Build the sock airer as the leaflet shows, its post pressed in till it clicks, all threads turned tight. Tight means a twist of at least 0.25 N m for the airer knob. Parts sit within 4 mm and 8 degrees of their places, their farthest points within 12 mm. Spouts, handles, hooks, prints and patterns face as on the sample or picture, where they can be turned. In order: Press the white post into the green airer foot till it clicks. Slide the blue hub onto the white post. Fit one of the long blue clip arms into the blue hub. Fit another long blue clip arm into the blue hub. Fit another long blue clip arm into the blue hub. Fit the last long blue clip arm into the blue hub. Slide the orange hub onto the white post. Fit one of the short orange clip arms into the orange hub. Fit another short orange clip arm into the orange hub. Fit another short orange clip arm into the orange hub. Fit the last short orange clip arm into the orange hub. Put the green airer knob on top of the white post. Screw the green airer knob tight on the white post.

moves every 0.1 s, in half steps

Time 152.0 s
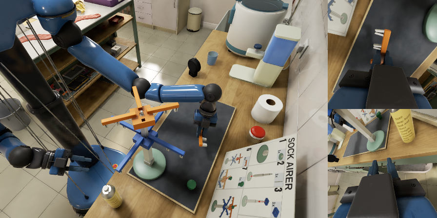C550 R424680326588547506482544412028e309681361 L542683361491596474401495515013e474644402

L478484465487494506500
L489492484492496504500
hold
hold
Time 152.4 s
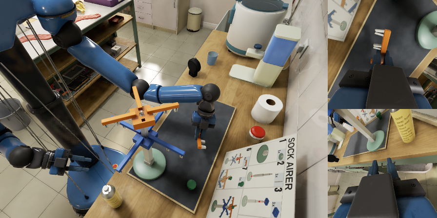C550 R424680326588547506482544412028e309681361 L540682358490594469401493512013e472646402

hold
hold
B500504500
B500511500
B500519500
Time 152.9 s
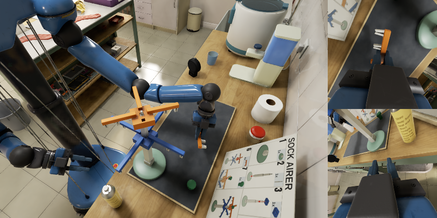C550 R425680326588546506482544412028e310681363 L540682358490595469401493512013e474646403

B501526500
B501533500
B501539499
B501544499
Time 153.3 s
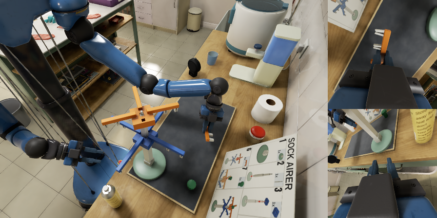C550 R436680337588547506482544412028e321681372 L552682368490595469401493512013e485646412

B501548500
B501551500
B501552499
B501553499
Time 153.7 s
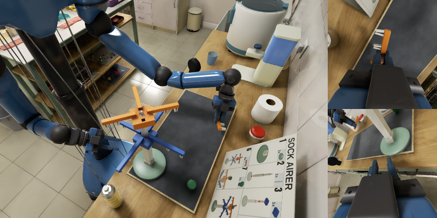C550 R453680351588547505482544412028e338681387 L568682383490595469401493513013e501646427

B501554500
B501553500
B501551499
B501548499
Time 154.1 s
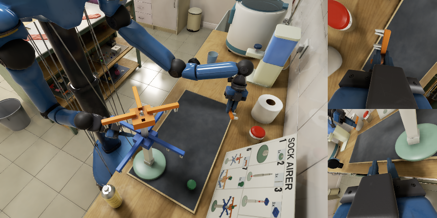C550 R469680366588547505482544412028e355681403 L584682397490594469401493513013e519646443

B500544500
B500538500
B501532500
B501525500
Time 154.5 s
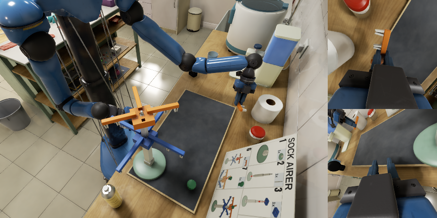C550 R484680380588547505482544412028e368681415 L600682411489594469401493513013e532646454

B500518500
B500511499
hold
hold
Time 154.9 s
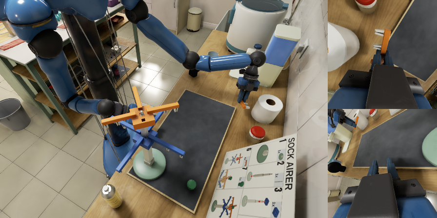C550 R488680383588547505482544412028e373681419 L604682414489594469401493513013e536646458

hold
hold
hold
hold
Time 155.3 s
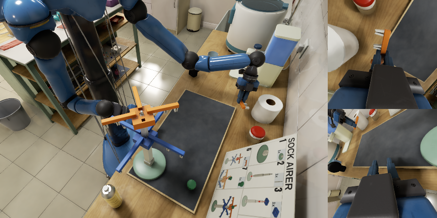C550 R487680382588547505482544412028e372681419 L603682413490595469401493513013e536646458

L492494485499500504500
L481482464499498510500
L466470438499498516500
L456462418499498521500
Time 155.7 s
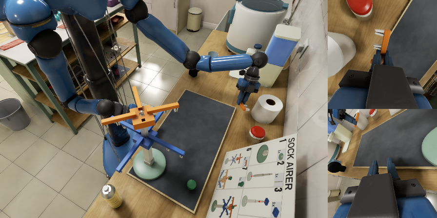C550 R488680383588547505482544412028e372681419 L599678406483593468402486512013e537642454

L450456405498498525500
L447452402497498527500
L442448404497498527500
L438446407497496527500
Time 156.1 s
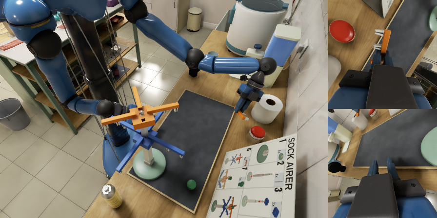C550 R488680382588547505482544412028e372681419 L587668385466588467406467511013e539631442

L435444411497496527500
L434442414497498527500
L429440417499498527500
L427438423499498527500
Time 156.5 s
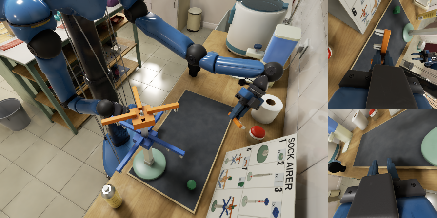C550 R488680382588547505482544412028e372681419 L572655365449579465415449509013e537619432

L426436426499498527500
L423434429499498527500
L419434434500498525500
L417432438500498525500
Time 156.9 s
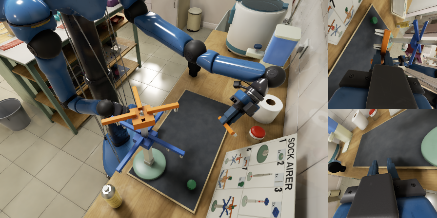C550 R488680382588547505482544412028e372681419 L557643351436568465425434508013e533610423

L416430442499500527500
L415428444501500528500
L414428450502500526500
L412426453502500526500
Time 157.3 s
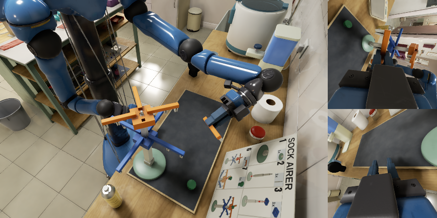C550 R488680382588547505482544412028e372681419 L535625337423553465442419506013e528605416

L410426459501502528500
L407424462503502528500
L406426466502502530500
L404428472502504530500
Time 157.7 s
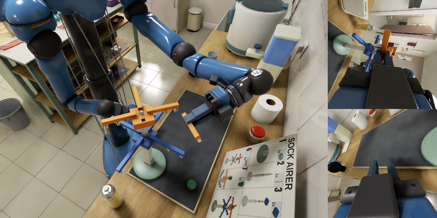C550 R488680382588547505482544412028e372681419 L515609328413536467460408505013e520606410

L402430477504504533500
L398436482505504535500
L403464488506504540500
L413492494506504540500
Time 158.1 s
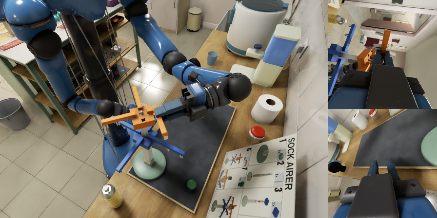C550 R488680382588547505482544412028e372681419 L493596324405513471486401502013e511615406

L448518499503504528500
L483530501501502515500
L499524502
L502512501
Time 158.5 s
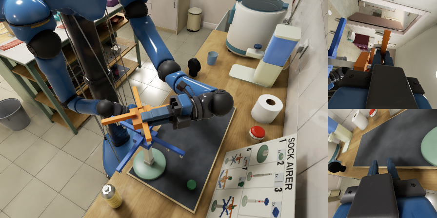C550 R488680382588547505482544412028e372681419 L486601324404500473500400500013e506625407

hold
hold
hold
hold
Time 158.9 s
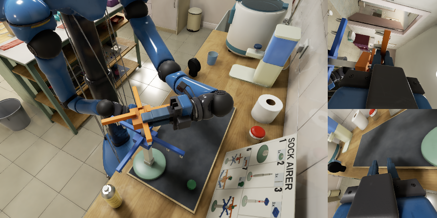C550 R488680382588547505482544412028e372681419 L486601324404500473500400500013e506625407

hold
hold
L501504503498498499500
L501510504497496497500
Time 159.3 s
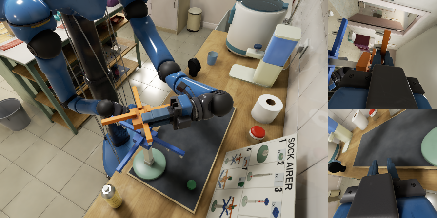C550 R488680382588547505482544412028e372681419 L486602324404500472499400501013e506626407

L501514504
L499516502
L498522499501502503500
L498526499
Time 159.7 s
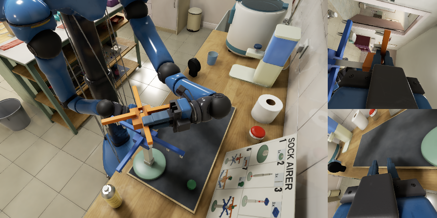C550 R488680382588547505482544412028e372681419 L486606324404500472500400501013e506628408

L500526500502504501500
L500522500
L498512499
L498512499501500498500
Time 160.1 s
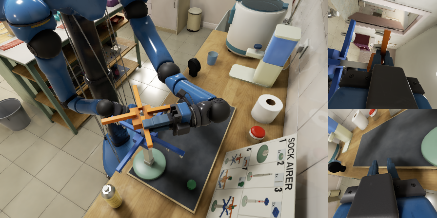C550 R488680383588547505482544412028e372681419 L486609324404499473501400500013e506628408

hold
hold
L498504499
L500500500499500497515
L500498500
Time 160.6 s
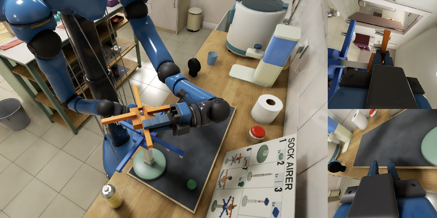C550 R488680383588547505482544412028e372681419 L486609324404500473501400499013e506628408

hold
hold
hold
hold
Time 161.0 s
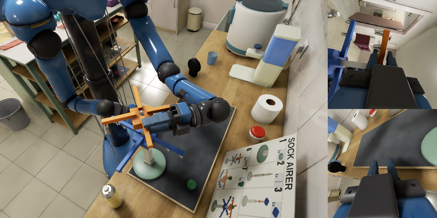C550 R488680382588547505482544412028e372681419 L486609324404500473500400500028e506628408

L501500503
L517500506
L537500508501500498500
L553504505495496490500
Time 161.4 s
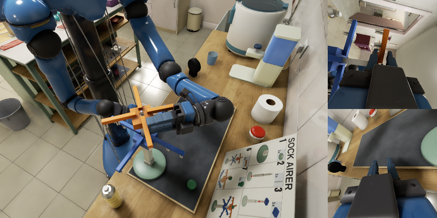C550 R487680382588547505482544412028e372681419 L490609325404501473499400500028e508626409

L563512496488490479500
L571528478482484466500
L575544460477478454523
L574556449475476449500
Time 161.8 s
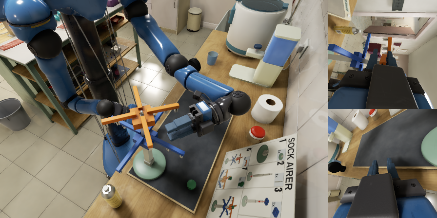C550 R488680382588547505482544412028e372681419 L505615320410519461475404511028e515617409

L570566443476478447500
L567578445474478447500
L565588450474480447500
L559602463474484445500
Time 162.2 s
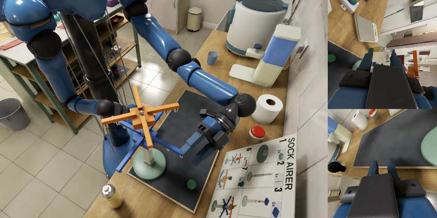C550 R488680382588547505482544412028e372681419 L520632309430541442438425522051e517612409

L548612476476488446500
L533620496477490450500
L520620511478494452500
L508622520478496452500
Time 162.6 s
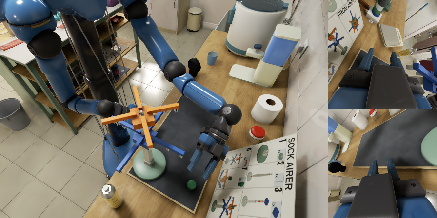C550 R488680382588547505482544412028e372681419 L529658307452553430413459528051e512633415

L502614524480498453500
L499602521482498458500
L498584512486498466500
L498558506491498476500
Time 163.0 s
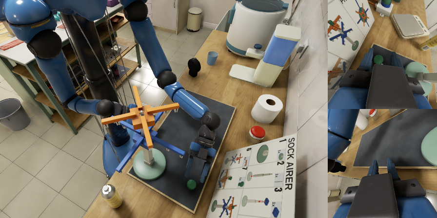C550 R488680383588547505482544412028e372681419 L529681311471555422405493530051e503652425

L497532501494498485500
L498514499
hold
L500498500500500500500
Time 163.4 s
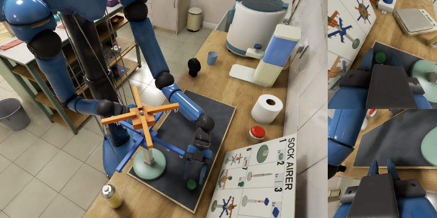C550 R488680382588547505482544412028e372681419 L529685311475555420405500530051e501655426

hold
hold
L499514496
L499528491
L497530490498500499500
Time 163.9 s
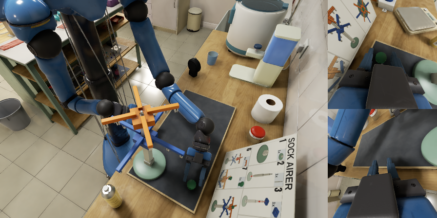C550 R488680382588547505482544412028e372681419 L528689310475555420405500530051e501654426

L497528490
L496524492
L497520495500500500473
L499512497
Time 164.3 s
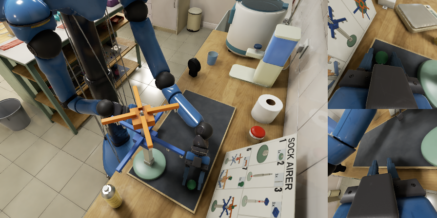C550 R488680382588547505482544412028e372681419 L528694309475554420405500530051e502653424

L501504498
hold
hold
hold
hold
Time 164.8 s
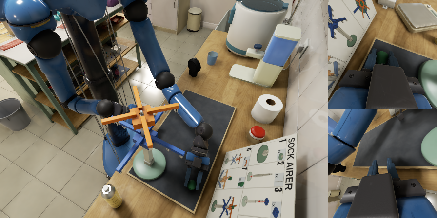C550 R488680382588547505482544412028e372681419 L528694308475554420405500530035e502652424

L497484501
L497470501
L500464500
L500468500
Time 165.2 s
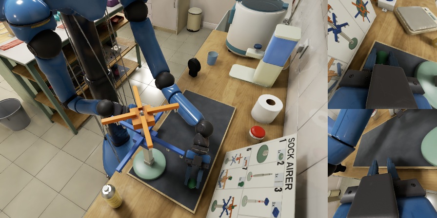C550 R488680382588547505482544412028e372681419 L528689308475554420405500530035e501653424

L500480500
hold
hold
hold
hold
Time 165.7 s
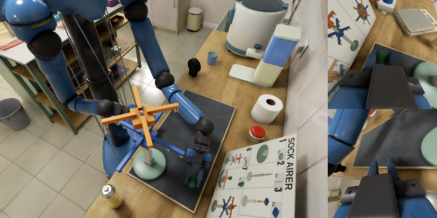C550 R488680382588547505482544412028e372681419 L528687308475554420405500530035e501653424

B496500500
B483502500
B468505500
B457507500
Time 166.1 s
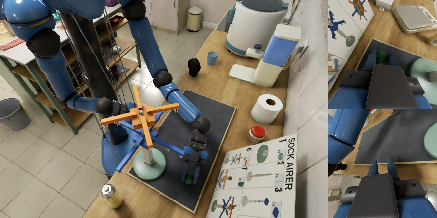C550 R483681388588547505482545412028e368681424 L523689314475555420405499530035e497653430

B456507500
B463506500
B478504500
hold
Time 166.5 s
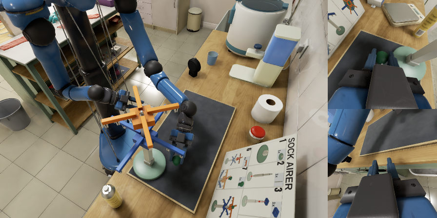C550 R472678405589546504482543412028e359681438 L513684331476553419405501530035e488653444

hold
hold
hold
hold
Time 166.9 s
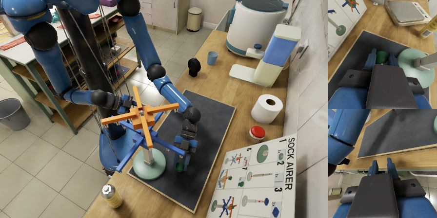C550 R477681399588547505482544412028e360681437 L517689325475555420405499530035e489653443

hold
hold
hold
hold
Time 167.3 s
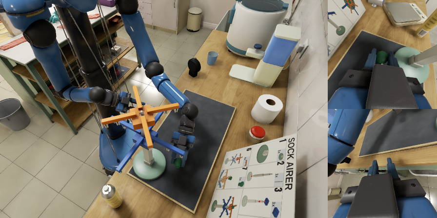C550 R474679402588546505482544412028e360681438 L514686328475554420405500530035e489653443

hold
R501498477496504499517 L510484497500494500500 B500500500
R499492460488508498500 L516456503497488501500
R500488432480512495500 L524430504497482501500
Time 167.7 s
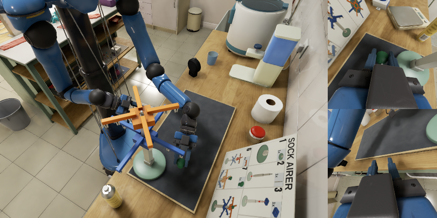C550 R475679395589546499479539410039e361682437 L518681327480553418403500524035e489654444

R502488406474518495500 L535410501499476502500
R503488385472522495500 L543400498499472502500
R504488375470522494500 L548396495497470503500
R505486373468522494500 L545392498499468504500
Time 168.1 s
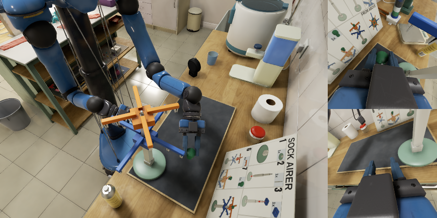C550 R476676373589540479468523408045e368683435 L526661327495552415400498505035e489652443

R504482377468522494500 L541388503499466504500
R502482387470522494500 L535386508499466502500
R502482401474520495500 L531384508499466502500
R502488427482514496500 L525384508499466502500
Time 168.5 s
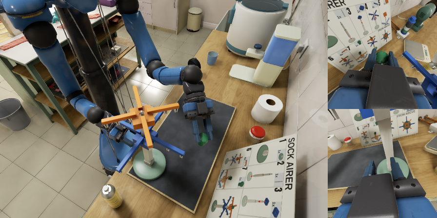C550 R477672345585528456453503412045e375683428 L535633329519552417403496476035e491646438

R502492450488510498500 L518386510499464502500
R502496475 L504386512501460503500
R500498494498502499500 L487390513501458503500
R497498501 L461398510501454503500
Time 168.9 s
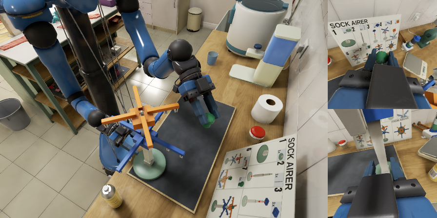C550 R477672341584526452451500413045e378683425 L535608331542553426415494447035e488634428

L435412510502452501500
L415426507504452499500
L405438506504454499500
L401448507504454499500
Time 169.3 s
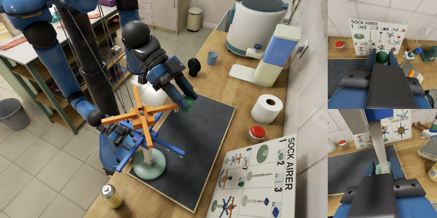C550 R477672341584526452450500413045e377683425 L519594333563554444436495423035e471622417

L398458508504454499500
L396470509505452497500
L396484513505448497500
L411510512504450499500
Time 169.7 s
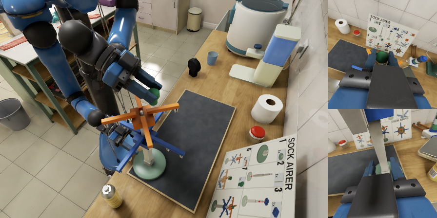C550 R477672341584526452450500413045e377683425 L493587335580555477474498404035e451607412

L433534511503456499500
L463542509503472499500
L488536504502486501500
L499524502
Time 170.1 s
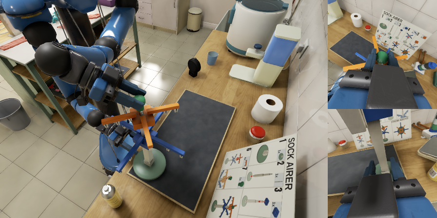C550 R477672341584526452450500413045e377683425 L486595337584554494493500400035e444600411

L502512501
hold
hold
hold
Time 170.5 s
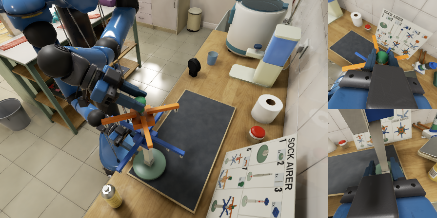C550 R477672341584526452451500413045e377683425 L486596337583555494492500400035e445600411

hold
hold
hold
hold
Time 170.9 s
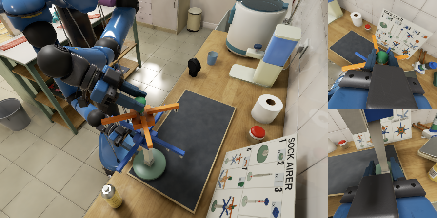C550 R477672341584526452451500413045e377683425 L486596337583555494492500400035e445600411

R510502495 L503506503501500498500
R521504488 L503512503501500496500
R526506486 L504514501
R528508486 L503516499
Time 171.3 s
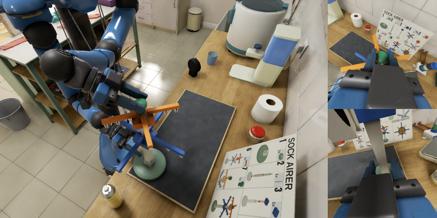C550 R481673338584526452450500413045e380683423 L487599337584553494492501400035e445603412

R527508488 L500518500
R523506489500500500469 L502520501
R513502492
R505500497
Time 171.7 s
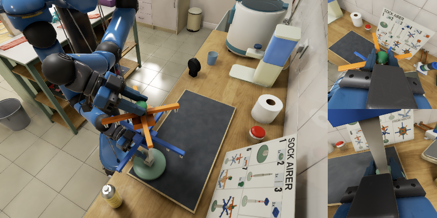C550 R485674336584526452450500413035e383682420 L487601337585553494492501400035e445605412

R502500501
hold
hold
L503506499500508500504
